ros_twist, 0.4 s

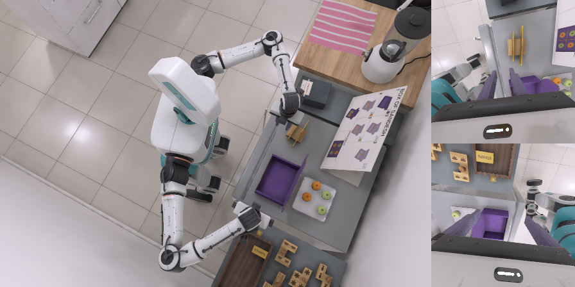R 381 -295 1070, 5 20 -98, -97 26 0, 128. L 433 108 1031, 0 0 -100, 96 -28 0, 36. Base. Camera 366 -411 2388, -15 26 -95, 97 22 -9

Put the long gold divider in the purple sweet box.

right_twist: {linear: {x: 0.000, y: 0.000, z: 0.000}, angular: {x: 0.00, y: 0.00, z: 0.00}}
right_gripper: {position: 0.128}
left_twist: {linear: {x: 0.169, y: 0.042, z: -0.128}, angular: {x: 0.00, y: 0.00, z: -0.13}}
left_gripper: {position: 0.024}
cmd_vel: {linear: {x: 0.000, y: 0.000}, angular: {z: 0.000}}
